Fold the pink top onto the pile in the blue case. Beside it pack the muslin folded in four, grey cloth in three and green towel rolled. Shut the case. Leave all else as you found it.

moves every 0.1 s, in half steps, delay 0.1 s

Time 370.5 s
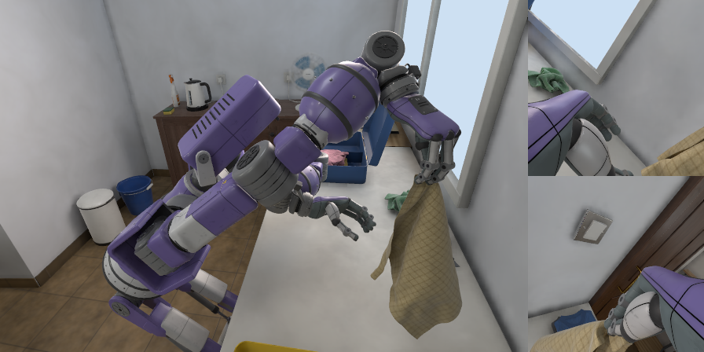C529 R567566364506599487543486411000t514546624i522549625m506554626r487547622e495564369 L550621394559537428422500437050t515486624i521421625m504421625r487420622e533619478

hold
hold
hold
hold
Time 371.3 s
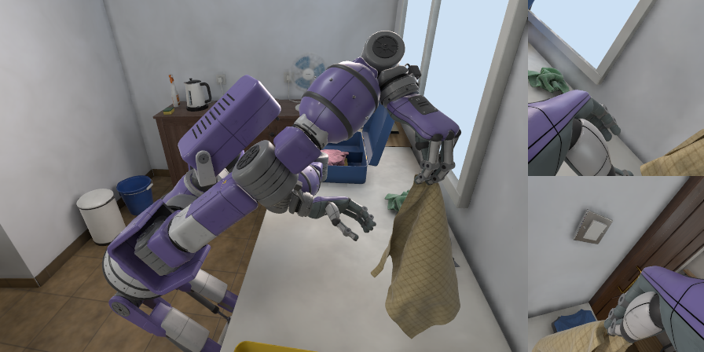C529 R567566364506599487543486411000t514546624i522549625m506554626r487547622e495564369 L550621394559537428422500437050t515486624i521421625m504421625r487420622e533619478

hold
L506502500t500495500i500505500m500505500r500505500
L513504498499498497500t501490499m500503499
L520508498t500497500i500501500m500502500r500502500
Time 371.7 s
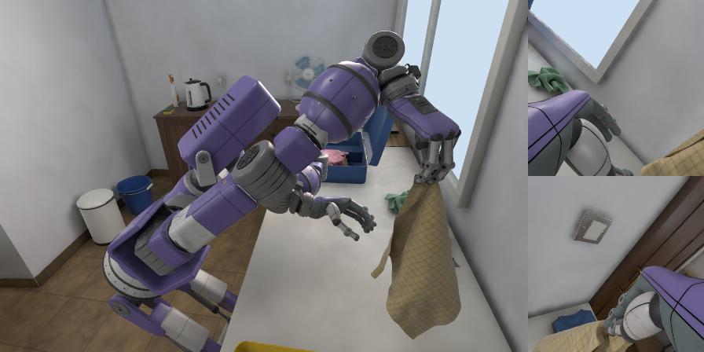C529 R567566364506599487543486411000t514546624i522549625m506554626r487547622e495564369 L552621394559537428423500436042t515481624i521424625m504424625r487424622e532620478

L522510496499498497500t500495500i500503500m500502500r500501500e497518503
L524510497497496497500t501485497i500509498m500506499e496524501
L525510495497496497500t500498500i500502500m500501500e496526499
R500500500 L525508493497496497500t500506501i500497501e497524497
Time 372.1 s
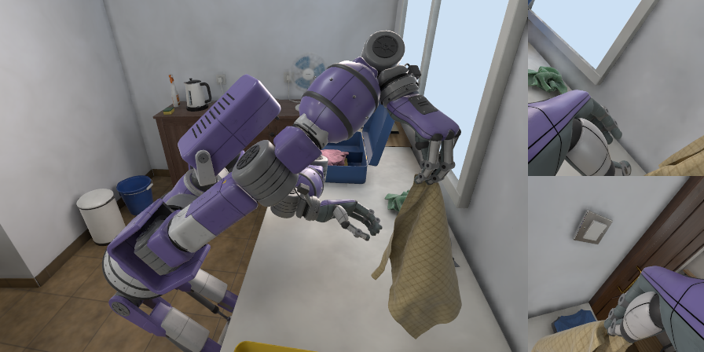C529 R567566364506599487543486411000t514546624i522549625m506554626r487547622e495563369 L557623394562534429424501435026t516471623i521430624m504428625r487425622e532624478

L525506495497496497500e497524497
L523506495i500498500e497522497
L523506495496498499500e495524496
L525506493e495520496
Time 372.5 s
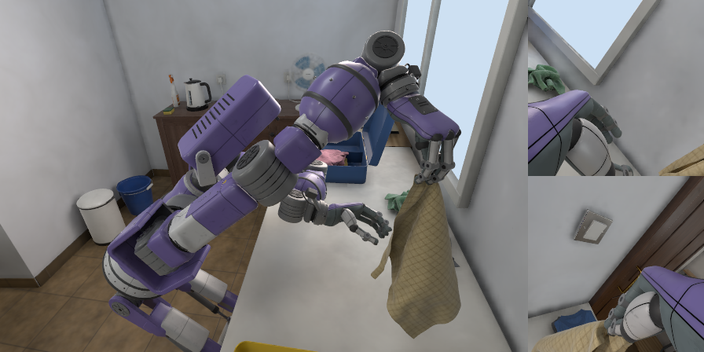C529 R567566364506599487543486411000t514546624i522549625m506554626r487547622e495563370 L562624392563532430426500433039t515480625i521426625m504426625r487425622e531629477

L524504491e497516497
L524504491e497514495
L524502489e496516492
L519502485e496516486
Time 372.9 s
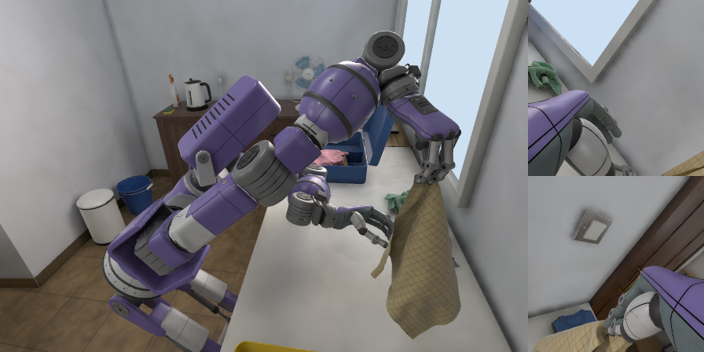C529 R567566364506599487543486411000t514546624i522549625m506554626r487547622e495563369 L567625390564531429426500433039t515480625i521426625m504425625r487425622e530632476

L514504481e496516480
L507502477e497514476
L501500475e496512472
L498500474
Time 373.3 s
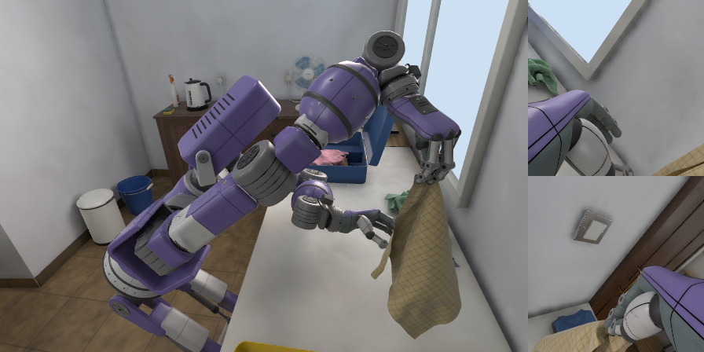C529 R567566364506599487543486411000t514546624i522549625m506554626r487547622e495563369 L569625386564531430426500433039t515480625i521426625m504425625r487425622e530635472

L496500474
L496500474
L495500475
L496498480
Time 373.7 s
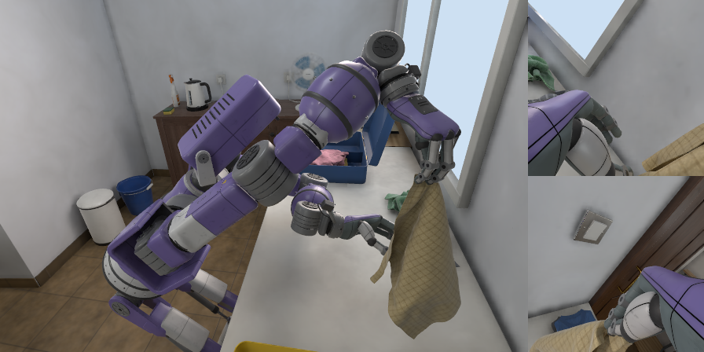C529 R567566364506599487543486411000t514546624i522549625m506554626r487547622e495563369 L568625380564531430426500433039t515480625i521426625m504425625r487425622e529635466

L495500484
L499500491
hold
hold
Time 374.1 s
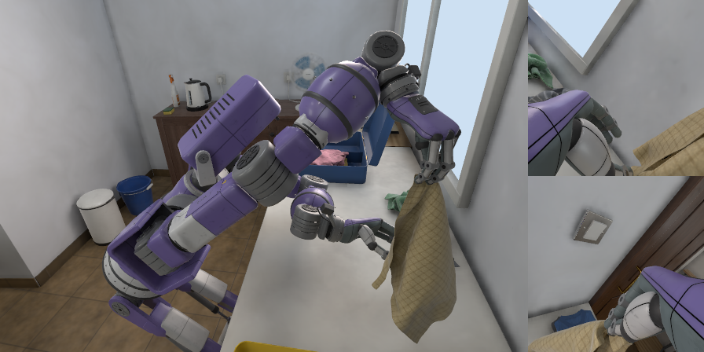C529 R567566364506599487543486411000t514546624i522549625m506554626r487547622e495563369 L568625378564531430426500433039t515480625i521426625m504425625r487425622e529635464

hold
hold
hold
hold
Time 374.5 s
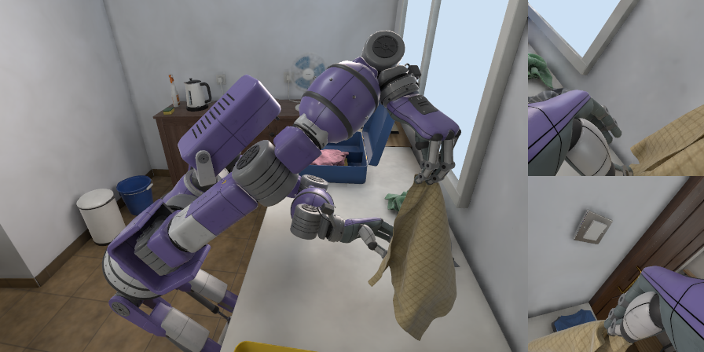C529 R567566364506599487543486411000t514546624i522549625m506554626r487547622e495563369 L568625378564531430426500433039t515480625i521426625m504425625r487425622e529635464

hold
hold
hold
hold
hold
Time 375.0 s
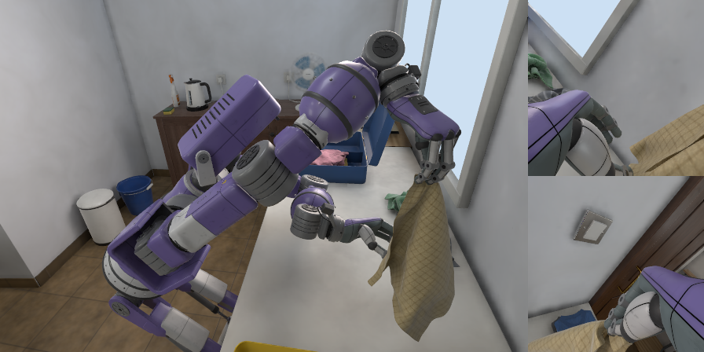C529 R567566364506599487543486411000t514546624i522549625m506554626r487547622e495563369 L568625378564531430426500433039t515480625i521426625m504425625r487425622e529635464

hold
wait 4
L496500499500496500500
L494502500502494501500
L492502500502492501500
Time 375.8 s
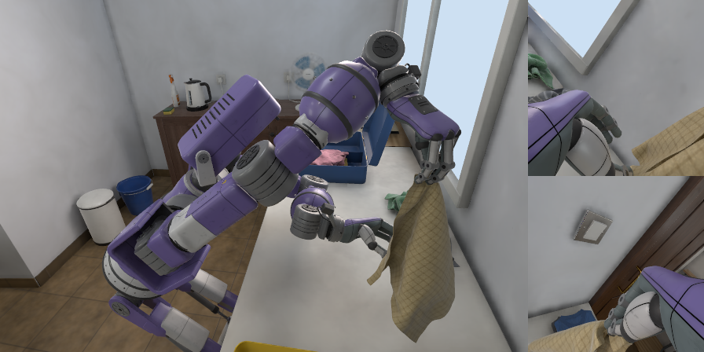C529 R567566364506599487543486411000t514546624i522549625m506554626r487547622e495563369 L567625378564531430427500432039t515480625i521426625m504425625r487425622e529635463

L492502500502490501500
L490502497502490501500
L491504495501490503500
L494502492501490503500
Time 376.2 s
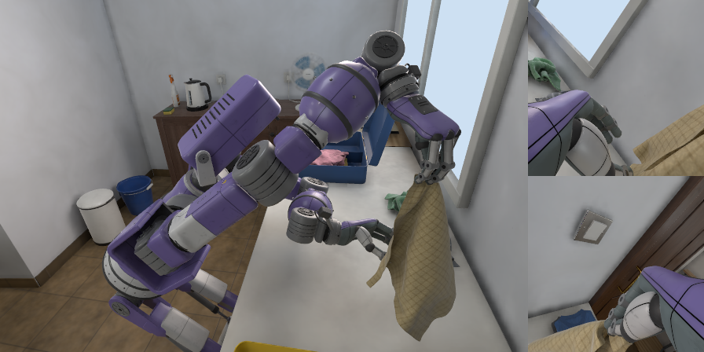C529 R567566364506599487543486411000t514546624i522549625m506554626r487547622e495563369 L565626378569533435431501427039t515480625i521426625m504425625r487425622e528635458

L493502487502492501500e498490474
L493502481
L493502475
L493502475
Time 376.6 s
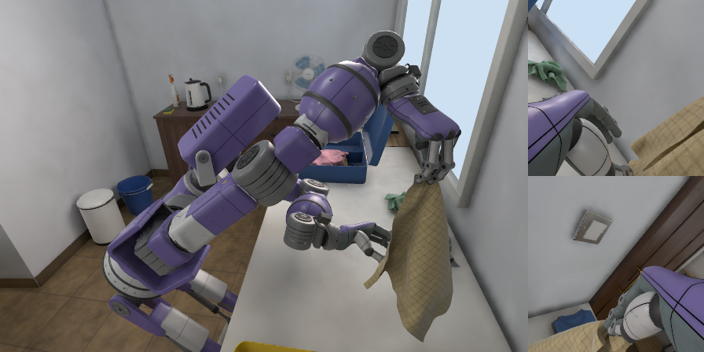C529 R567566364506599487543486411000t514546624i522549625m506554626r487547622e495563369 L564626376572534439435501424039t515480625i521426625m504425625r487425622e528634454

L495500482
L497500491
hold
L500500500
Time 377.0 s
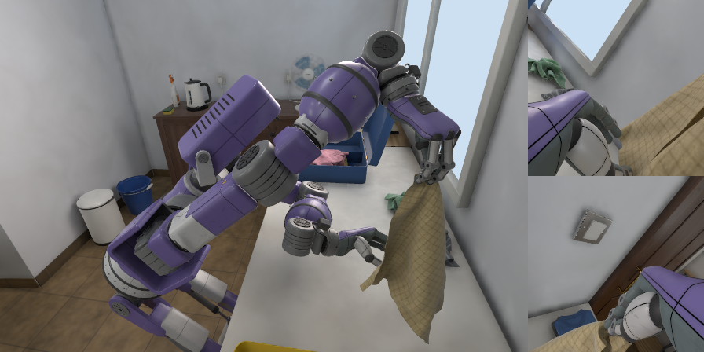C529 R567566364506599487543486411000t514546624i522549625m506554626r487547622e495563369 L563626372572534439435501424039t515480625i521426625m504425625r487425622e527634450

hold
hold
hold
hold
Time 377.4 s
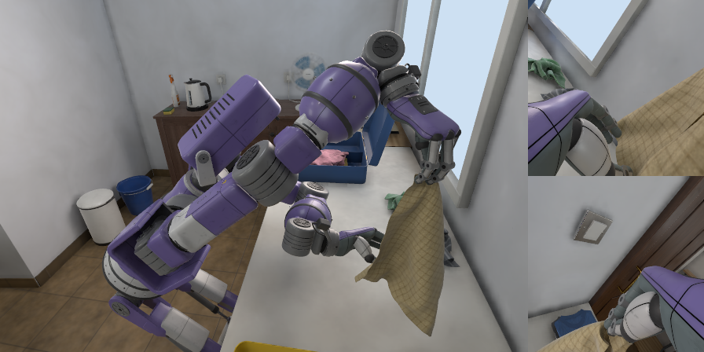C529 R567566364506599487543486411000t514546624i522549625m506554626r487547622e495563369 L563626372572534439435501424039t515480625i521426625m504425625r487425622e527634450

hold
hold
hold
hold
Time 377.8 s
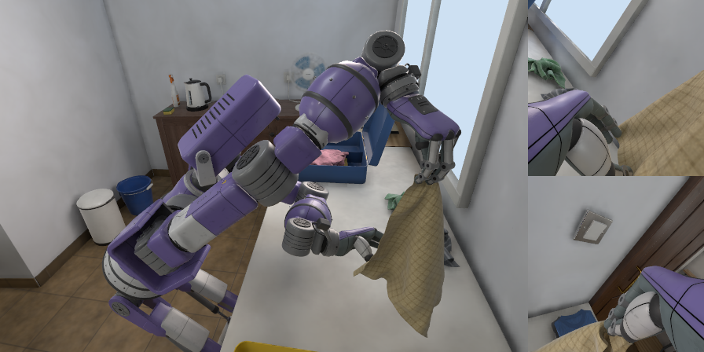C529 R567566364506599487543486411000t514546624i522549625m506554626r487547622e495563369 L563626372572534439435501424039t515480625i521426625m504425625r487425622e527634450

hold
hold
hold
hold
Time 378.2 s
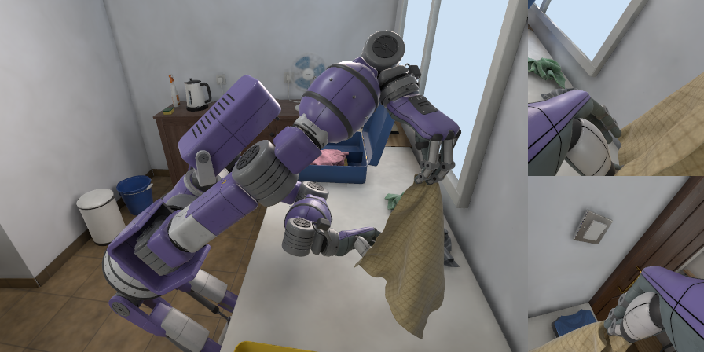C529 R567566364506599487543486411000t514546624i522549625m506554626r487547622e495563369 L563626372572534439435501424039t515480625i521426625m504425625r487425622e527634450

hold
hold
hold
hold
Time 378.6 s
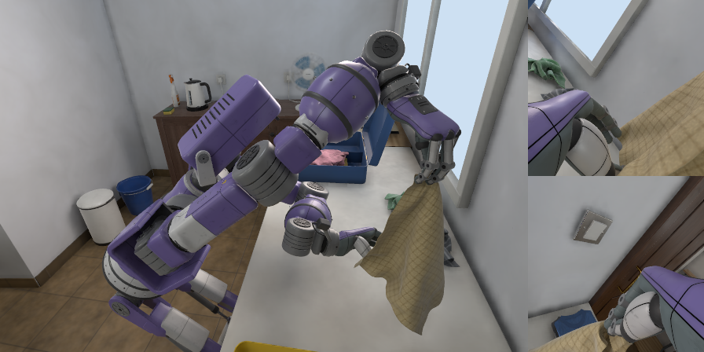C529 R567566364506599487543486411000t514546624i522549625m506554626r487547622e495563369 L563626372572534439435501424039t515480625i521426625m504425625r487425622e527634450

hold
hold
hold
hold
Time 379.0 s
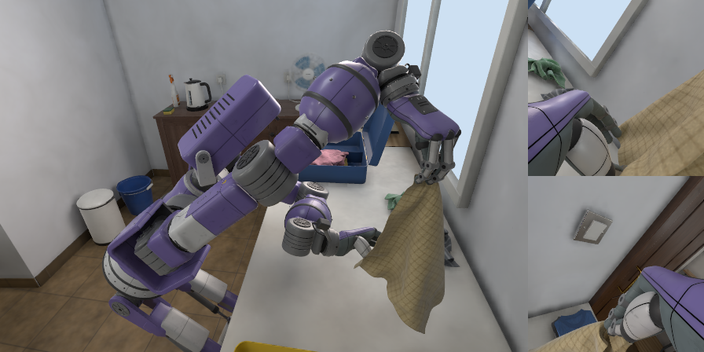C529 R567566364506599487543486411000t514546624i522549625m506554626r487547622e495563369 L563626372572534439435501424039t515480625i521426625m504425625r487425622e527634450

hold
hold
hold
hold
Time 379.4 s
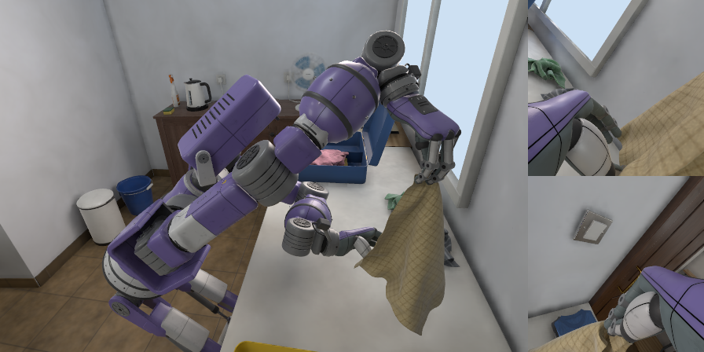C529 R567566364506599487543486411000t514546624i522549625m506554626r487547622e495563369 L563626372572534439435501424039t515480625i521426625m504425625r487425622e527634450

hold
hold
L500500515500502500500
L499500531498506499500
L501498544498510499500e513506560
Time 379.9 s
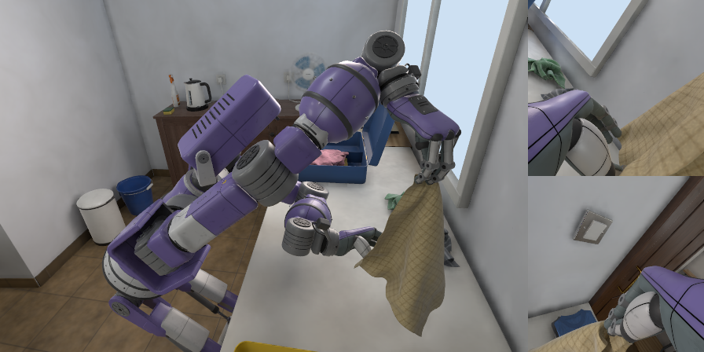C529 R567566364506599487543486411000t514546624i522549625m506554626r487547622e495563369 L563626374571534438434501425040t515480625i521426625m504425625r487425622e527635454

L501496551496514499500
L499490550496516499500e505518573
L497488549495516496500e497528570
L497478543493516496500e495518561
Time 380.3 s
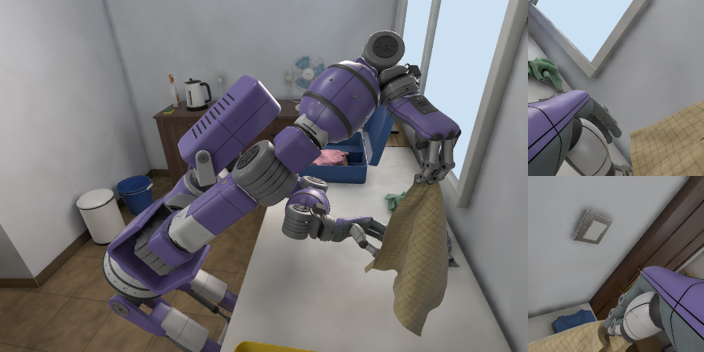C529 R567566364506599487543486411000t514546624i522549625m506554626r487547622e495563369 L563625384565531430427500432040t515480625i521426625m504425625r487425622e528638468

L499468537494516494500
L499460531494516494500
L499456525494514494500
L500450519493514496500e504482535
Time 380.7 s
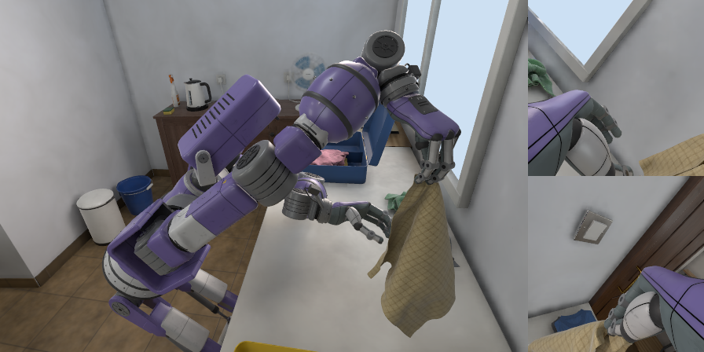C529 R567566364506599487543486411000t514546624i522549625m506554626r487547622e495563369 L562618391557525422419500441040t515480625i521426625m504425625r487425622e528638479

L501448511493512496500e505476525
L501448503e509472505
L501446496e510470488
L502448488500500500500e512468476
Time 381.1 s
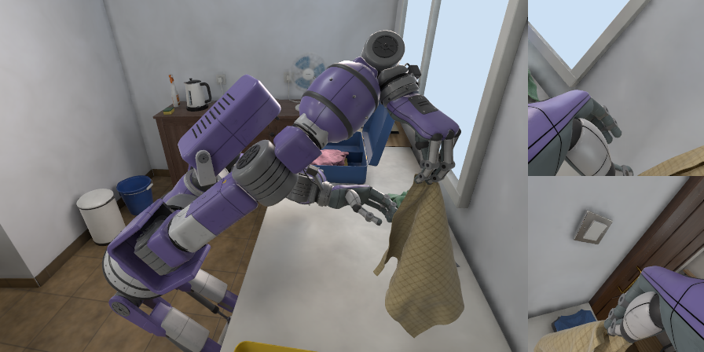C529 R567566364506599487543486411000t514546624i522549625m506554626r487547622e495563369 L562607392552521418416500446040t515480625i521426625m504425625r487425622e530633481

L501450484e510468474
L503462484
L502468488
L500484492
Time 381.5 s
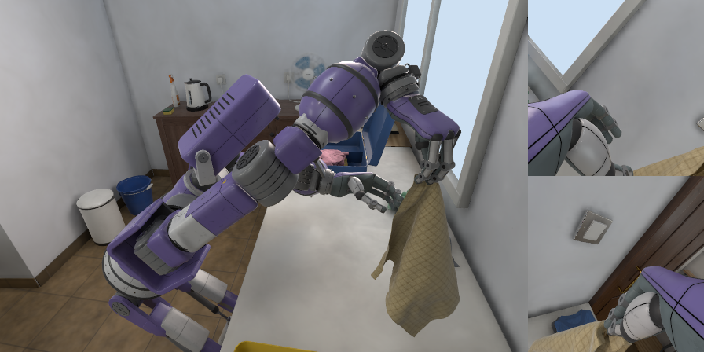C529 R567566364506599487543486411000t514546624i522549625m506554626r487547622e495563369 L562597389552521417416499446040t515480625i521426625m504425625r487425622e531627476

hold
hold
hold
hold
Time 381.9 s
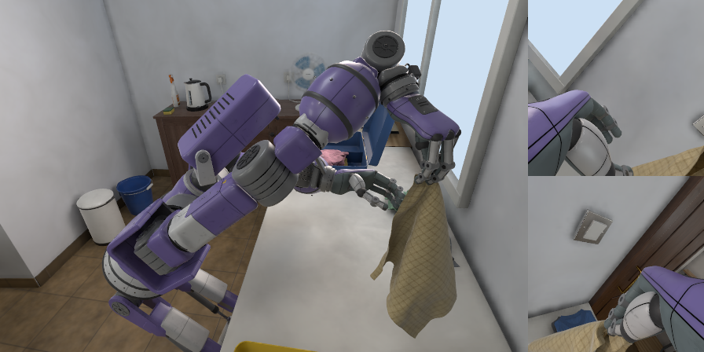C529 R567566364506599487543486411000t514546624i522549625m506554626r487547622e495563369 L562596388552521417416500446040t515480625i521426625m504425625r487425622e532627475

hold
hold
hold
hold
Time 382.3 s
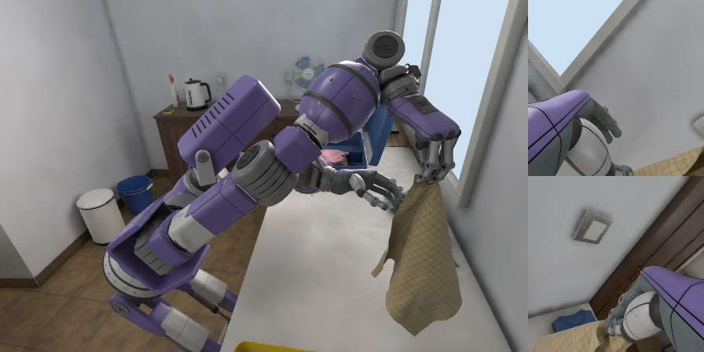C529 R567566364506599487543486411000t514546624i522549625m506554626r487547622e495563369 L562596389552521417416500446040t515480625i521426625m504425625r487425622e531627475

hold
hold
hold
hold
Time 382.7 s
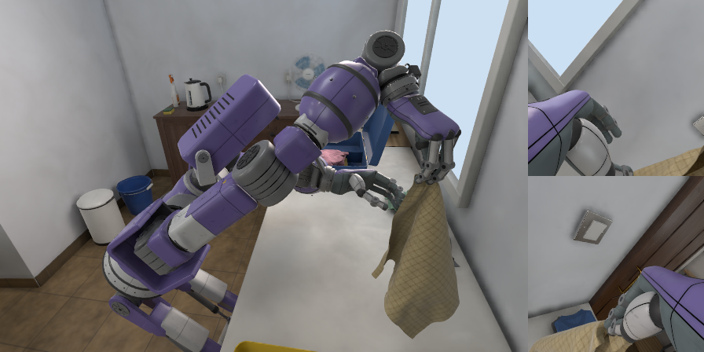C529 R567566364506599487543486411000t514546624i522549625m506554626r487547622e495563369 L562596389552521417416500446040t515480625i521426625m504425625r487425622e531627475

hold
hold
hold
hold
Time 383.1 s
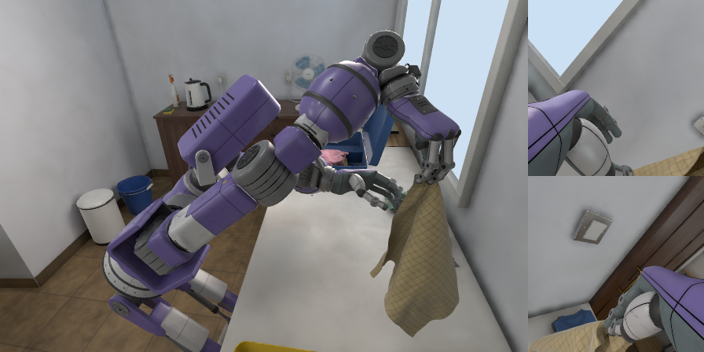C529 R567566364506599487543486411000t514546624i522549625m506554626r487547622e495563369 L562596389552521417416500446040t515480625i521426625m504425625r487425622e531627475

hold
hold
hold
hold
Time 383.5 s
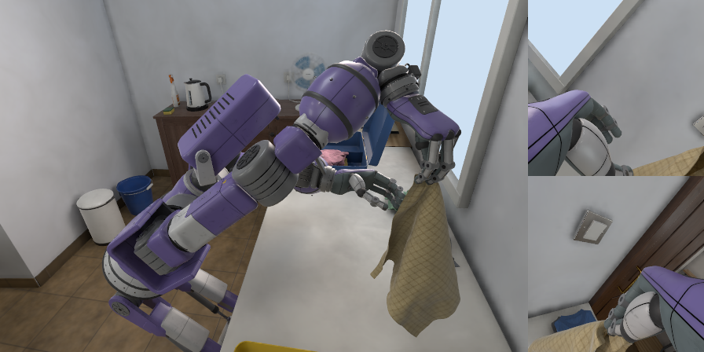C529 R567566364506599487543486411000t514546624i522549625m506554626r487547622e495563369 L562596389552521417416500446040t515480625i521426625m504425625r487425622e531627475

hold
hold
hold
hold
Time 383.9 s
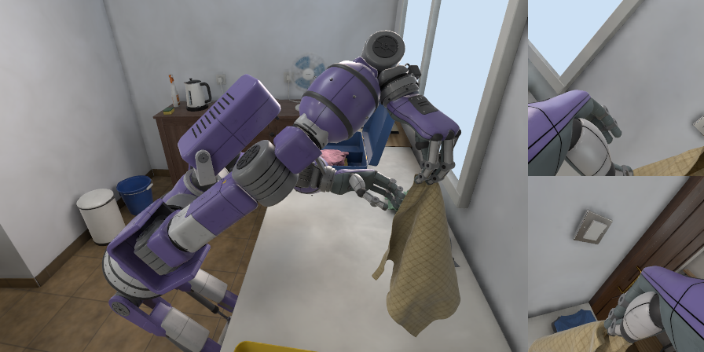C529 R567566364506599487543486411000t514546624i522549625m506554626r487547622e495563369 L562596389552521417416500446040t515480625i521426625m504425625r487425622e531627475

hold
hold
hold
hold
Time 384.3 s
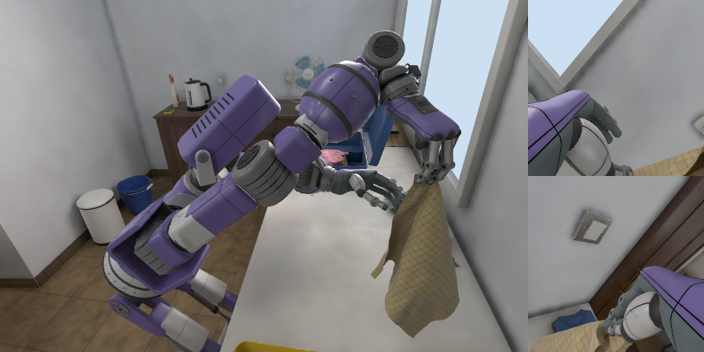C529 R567566364506599487543486411000t514546624i522549625m506554626r487547622e495563369 L562596389552521417416500446040t515480625i521426625m504425625r487425622e531627475

hold
hold
L500488500
L499476497500498500500
L498466493500496500500
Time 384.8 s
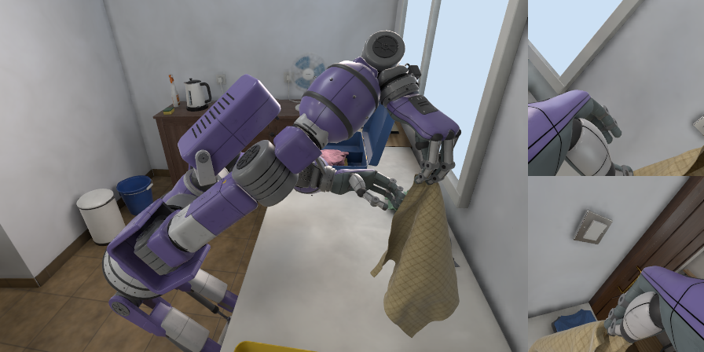C529 R567566364506599487543486411000t514546624i522549625m506554626r487547622e495563369 L562594389553521418416500446040t515480625i521426625m504425625r487425622e532625474

L497462489500494500500e506466475
L498460487500494500500
L498460487500494500500
L497460482501494498500
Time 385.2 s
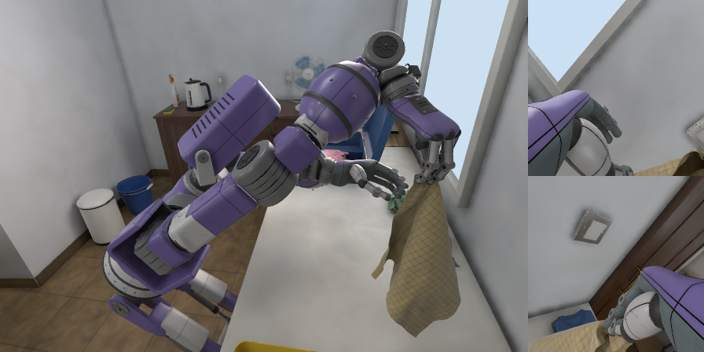C529 R567566364506599487543486411000t514546624i522549625m506554626r487547622e495563369 L562587386556521420418500443040t515480625i521426625m504425625r487425622e533619468

L496460478501494498500
R500500500 L501466475500494500500
L508470473
L517478472e497478476
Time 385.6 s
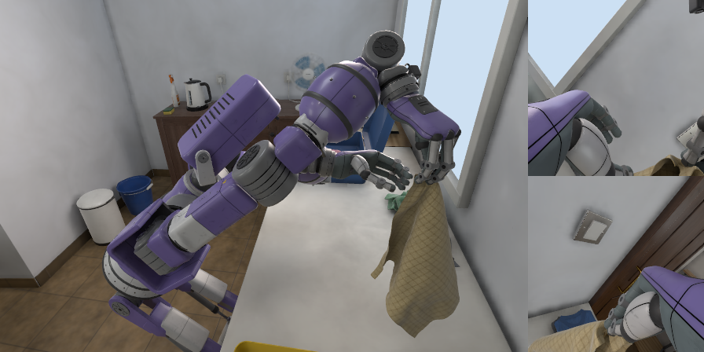C529 R567566364506599487543486411000t514546624i522549625m506554626r487547622e495563369 L562579382559521422420500440040t515480625i521426625m504425625r487425622e532613460

L517486478e498484487
L510494488e499490496
Le500496500
hold
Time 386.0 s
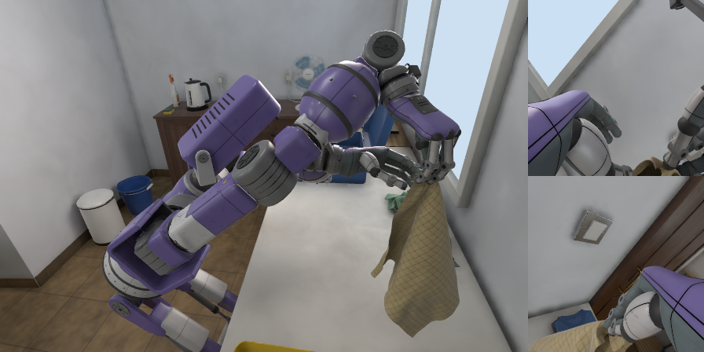C529 R567566364506599487543486411000t514546624i522549625m506554626r487547622e495563369 L565576378559521422420500439040t515480625i521426625m504425625r487425622e532610458

hold
hold
hold
hold
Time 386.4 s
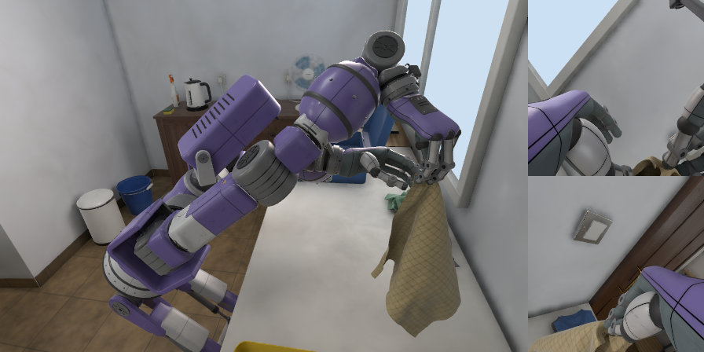C529 R567566364506599487543486411000t514546624i522549625m506554626r487547622e495563369 L565577378559521422420500440040t515480625i521426625m504425625r487425622e532610459

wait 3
L500502500499500497500
L500504500495500496500
L500506500493500496500
L501506498493500496500
